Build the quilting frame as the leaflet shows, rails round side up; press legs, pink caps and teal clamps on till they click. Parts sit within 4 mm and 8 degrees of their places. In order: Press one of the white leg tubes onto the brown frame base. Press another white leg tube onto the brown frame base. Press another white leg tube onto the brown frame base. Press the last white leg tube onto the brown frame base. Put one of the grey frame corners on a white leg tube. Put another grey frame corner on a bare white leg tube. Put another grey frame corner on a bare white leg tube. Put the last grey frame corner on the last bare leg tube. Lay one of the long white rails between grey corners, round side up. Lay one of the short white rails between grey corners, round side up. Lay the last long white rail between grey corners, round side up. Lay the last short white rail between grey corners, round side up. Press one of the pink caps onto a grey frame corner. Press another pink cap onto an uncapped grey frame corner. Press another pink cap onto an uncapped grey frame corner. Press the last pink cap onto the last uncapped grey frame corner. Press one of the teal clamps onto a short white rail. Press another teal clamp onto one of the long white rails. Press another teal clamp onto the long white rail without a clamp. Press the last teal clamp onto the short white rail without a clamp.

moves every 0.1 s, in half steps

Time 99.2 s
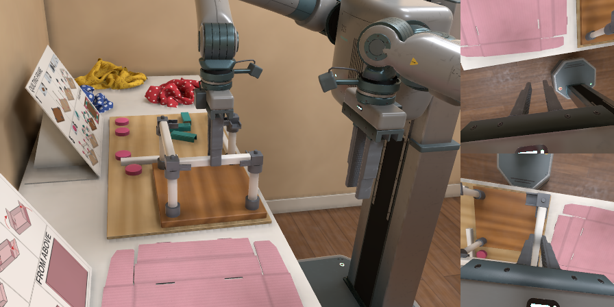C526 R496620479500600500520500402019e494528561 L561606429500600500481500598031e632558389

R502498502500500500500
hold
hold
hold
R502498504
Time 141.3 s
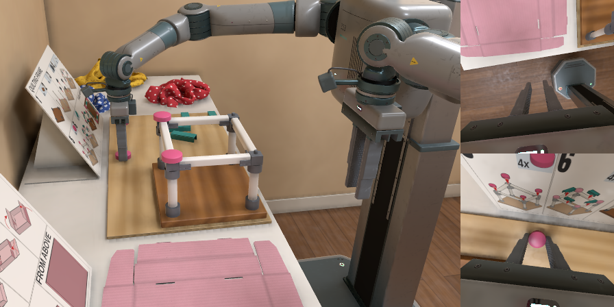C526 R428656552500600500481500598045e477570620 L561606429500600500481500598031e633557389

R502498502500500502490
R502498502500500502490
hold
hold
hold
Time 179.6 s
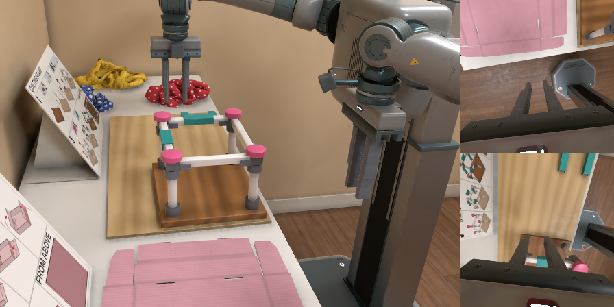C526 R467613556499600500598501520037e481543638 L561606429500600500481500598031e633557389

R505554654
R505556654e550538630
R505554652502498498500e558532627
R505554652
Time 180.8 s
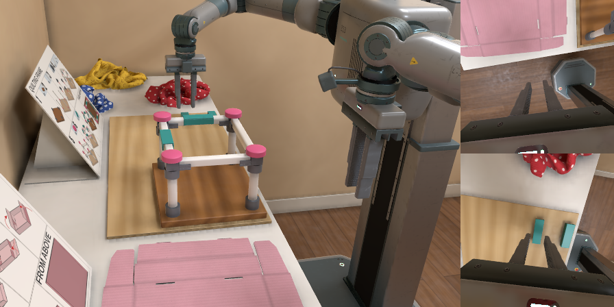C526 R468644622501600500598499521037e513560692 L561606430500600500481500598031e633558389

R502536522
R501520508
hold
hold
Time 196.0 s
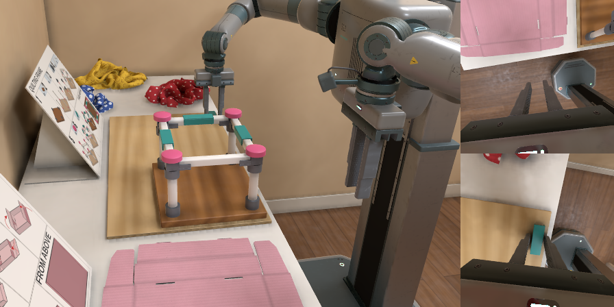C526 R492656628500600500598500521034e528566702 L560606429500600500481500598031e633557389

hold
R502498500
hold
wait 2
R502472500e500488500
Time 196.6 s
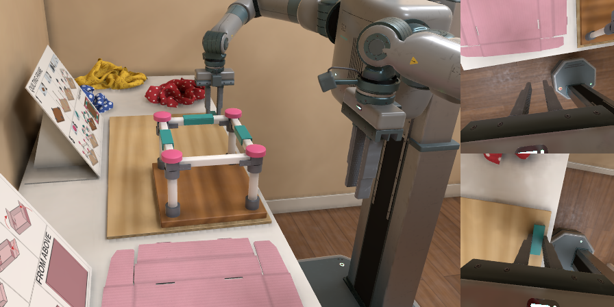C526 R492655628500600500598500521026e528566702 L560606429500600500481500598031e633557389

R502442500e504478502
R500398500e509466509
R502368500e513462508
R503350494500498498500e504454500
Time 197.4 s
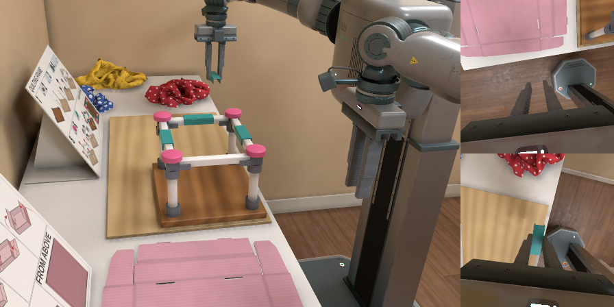C526 R492615620500600500596501529026e526553701 L561606430500600500481500598031e633557389

R507430368502460498500
R507462350500454500500e376452384
R508480342498454500500e380456370
R508492342498452500500e389464363
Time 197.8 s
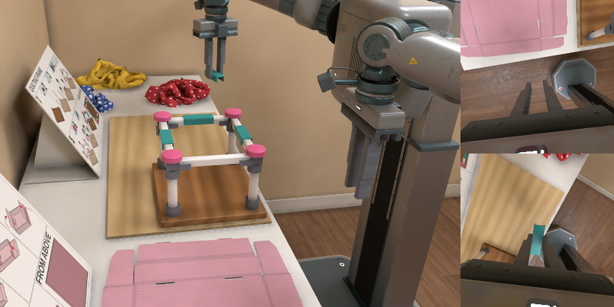C526 R493608595500600501585500553026e505544682 L560606429500600500481500598031e633557389

R508496342498452500500e396474352
R508496342498452500500e407480345
R506496340498452500500e417486340
R506496340498452500500e430490337
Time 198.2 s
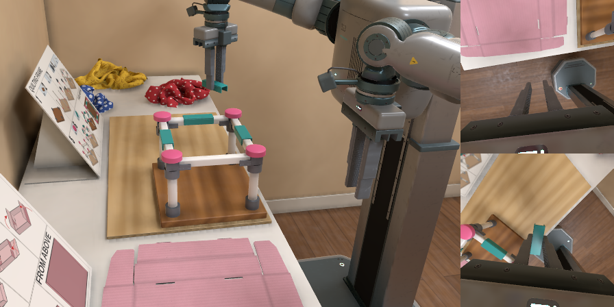C526 R493608568500600501567499574026e489540656 L560606429500600500481500598031e633557389

R506498342498452500500e444490339
R508498342498452502500
R507498344498452502500
R508496342498452502500
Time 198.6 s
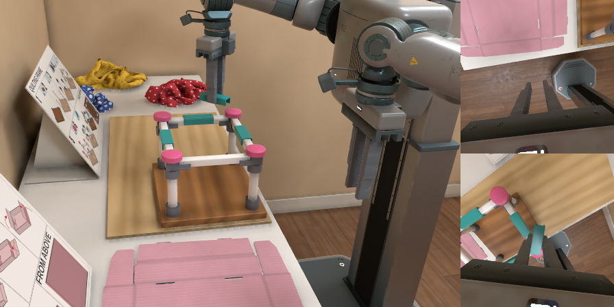C526 R494607541500600501543499590026e480538628 L561606429500600500481500598031e633557389

R506496342498452502500
R506496342496452500500e497506345
R503498343496452502500
R503498343498452502500
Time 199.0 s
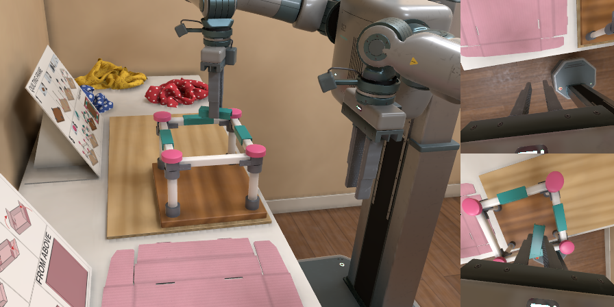C526 R495607514501600501516499599026e479539601 L560606429500600500481500598031e633557389

R503498345498452502500
R504502352498454502500
R503506364498458502500
R502516388498464502500
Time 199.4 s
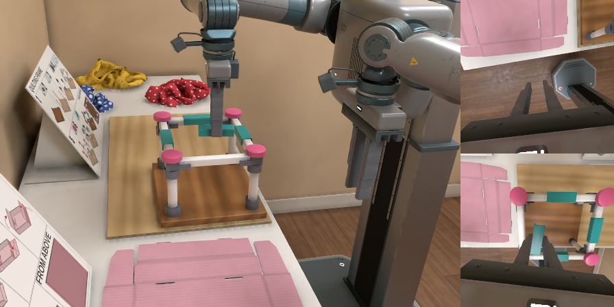C526 R496608489501600501490499600026e484541576 L561606429500600500481500598031e633557389

R502522414498472502500
R500524446496482502500
R497522472
R497514490498496502500
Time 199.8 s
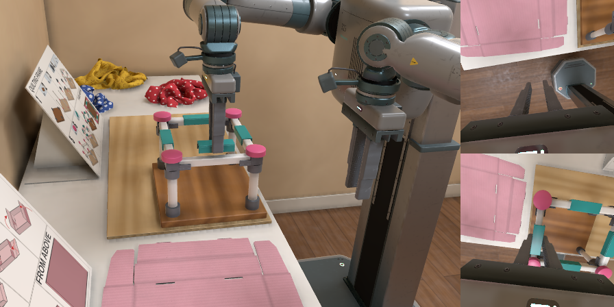C526 R496612479500600500480500598026e488545565 L561606429500600500481500598031e633557389

hold
hold
hold
hold
hold
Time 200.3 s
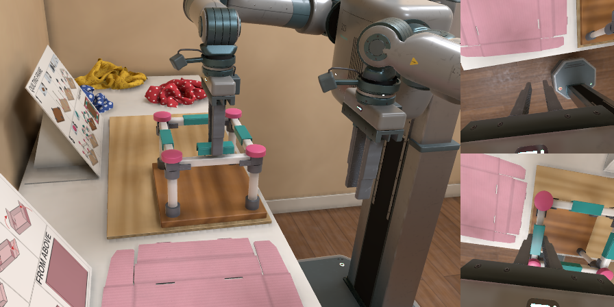C526 R496613479500600500479500598026e488545564 L561606429500600500481500598031e633557389

R502498504
R501498506
hold
hold
hold
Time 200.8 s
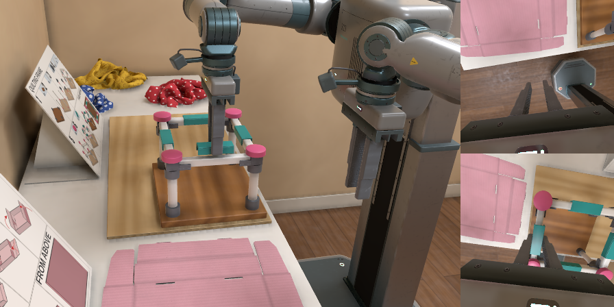C526 R496613480500600500479500598026e488545565 L561606429500600500481500598031e633557389

hold
R502502502
R502508502
R502512502
R502512502
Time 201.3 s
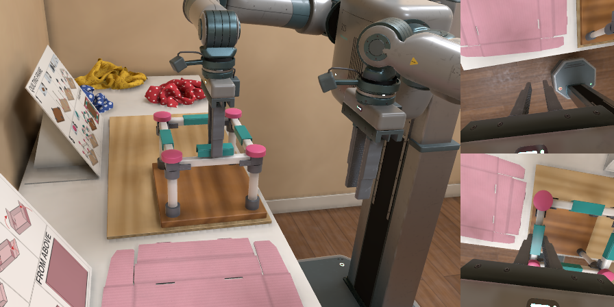C526 R496614479500600500479500598026e487546565 L561606429500600500481500598031e633557389

R502512502
R502512502
R502512504
R502512502
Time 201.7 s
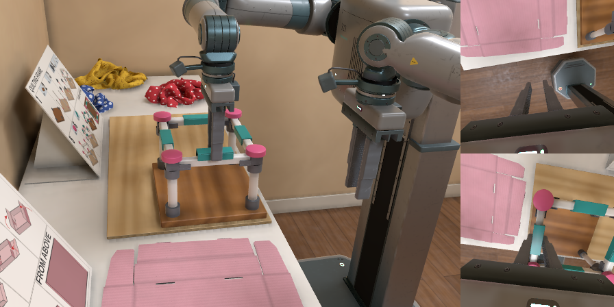C526 R496617480500600500479500598026e487548565 L561606429500600500481500598031e633557389

R502512502
R502514502
R502514502
R502512504
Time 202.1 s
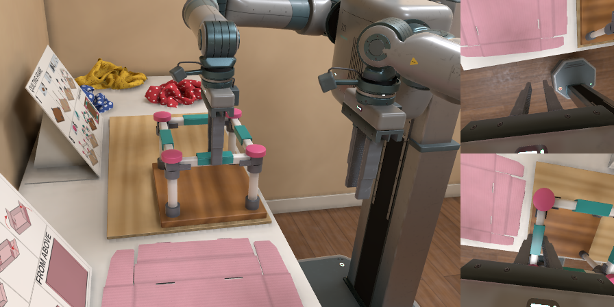C526 R496619479500600500479500598026e487549565 L561606429500600500481500598031e633557389

R502512504
R502516504
R502520504
R502522504
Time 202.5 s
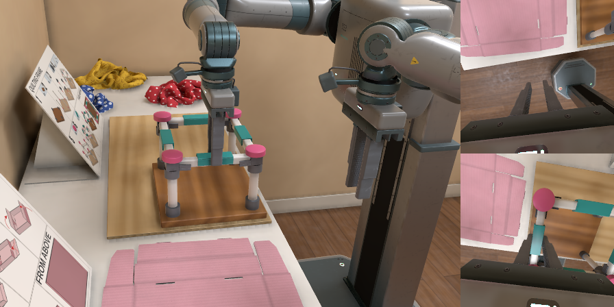C526 R496619479500600499479501598026e487550565 L561606429500600500481500598031e633557389

hold
R502498502500500500500
hold
hold
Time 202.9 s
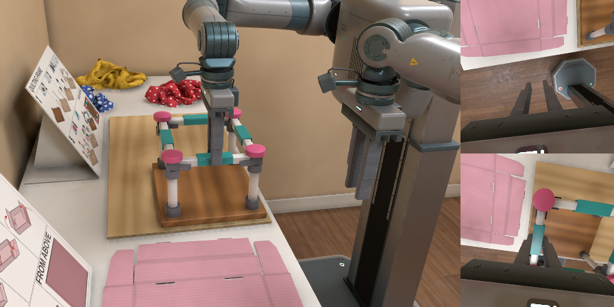C526 R496619479500600500479500598026e487550565 L560606429500600500481500598031e633557389

hold
hold
hold
hold
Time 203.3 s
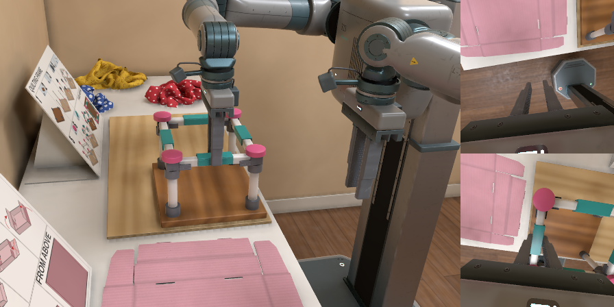C526 R496619479500600500479500598026e487550565 L561606429500600500481500598031e633557389

R502500502500500500510
hold
hold
hold
R502488504
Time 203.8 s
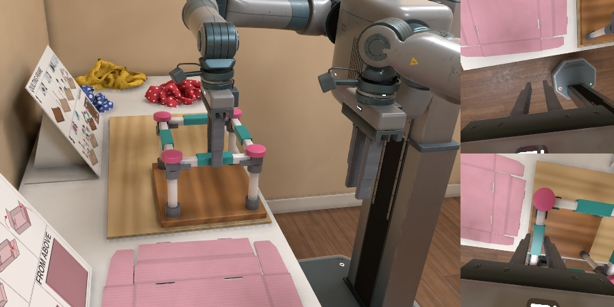C526 R496620479500600500479500598036e487550565 L561606429500600500481500598031e633557389

R502470504
R504442504
R509410507
R521392514
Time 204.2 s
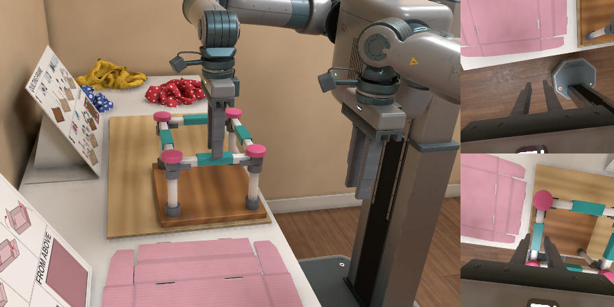C526 R496612480500600500479501598036e487545565 L560606429500600500481500598031e633557389

R539390529
R560408543
R574438555
R580466559
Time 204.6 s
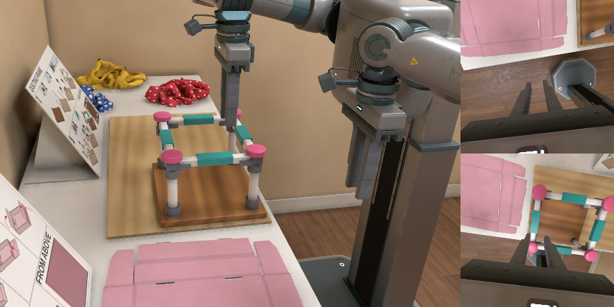C526 R504596485500600499479501598036e488535569 L561606429500600500481500598031e633557389

R572486554
R559496545
R543500531
R528500521
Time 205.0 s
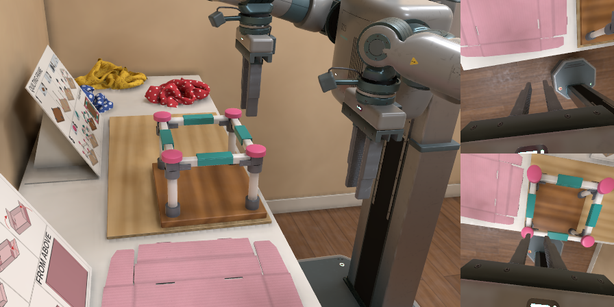C526 R514594493500600499479501598036e486533574 L561606429500600500481500598031e633557389

hold
hold
hold
hold
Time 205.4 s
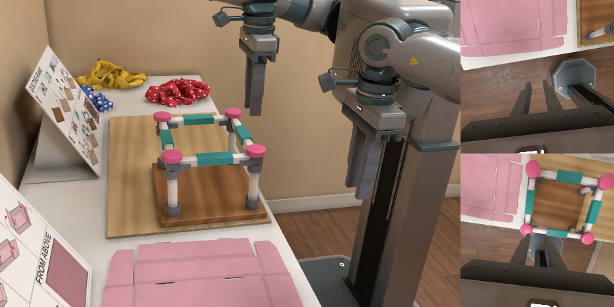C526 R516594494500600500479500598036e486533574 L561606429500600500481500598031e633557389

hold
hold
R504500502
hold
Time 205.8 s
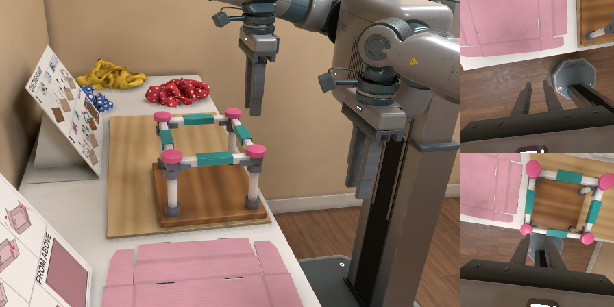C526 R516594494500600500479500598036e486533574 L561606429500600500481500598031e633557389

hold
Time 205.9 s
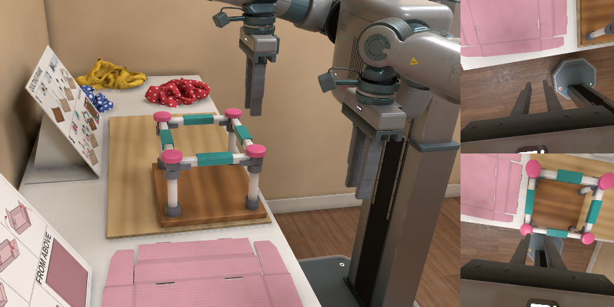C526 R516595494500600500479500598036e486533574 L561606429500600500481500598031e633557389

hold
hold
hold
R502498502
done
